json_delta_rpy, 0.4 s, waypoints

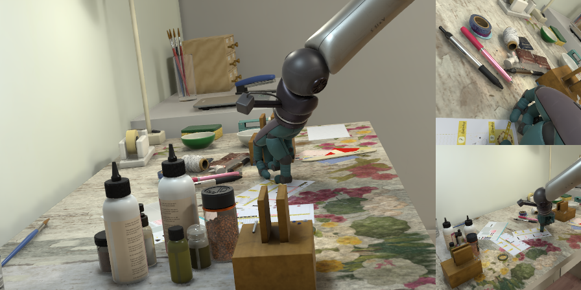R 371 603 -5, 1 0 -100, 91 41 1, 15, tips 17 26 106, 17 68 107, 6 44 73, -10 40 65, -21 39 59. Camera -756 688 300, 98 1 -19, -1 -99 -12

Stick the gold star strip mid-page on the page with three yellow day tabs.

{"arm": {"position": {"x": -0.6, "y": -0.4, "z": -1.9}, "rotation": {"roll": -0.1, "pitch": 0.1, "yaw": 0.0}, "grip": 0.05, "thumb": {"thumb_x": 1.0, "thumb_y": 6.5, "thumb_z": -1.4}, "index": {"index_x": 1.4, "index_y": -6.3, "index_z": -1.4}, "middle": {"middle_x": 0.0, "middle_y": 0.0, "middle_z": -4.3}, "ring": {"ring_x": 0.0, "ring_y": -0.1, "ring_z": -4.2}, "little": {"little_x": 1.1, "little_y": 0.0, "little_z": -4.2}}}
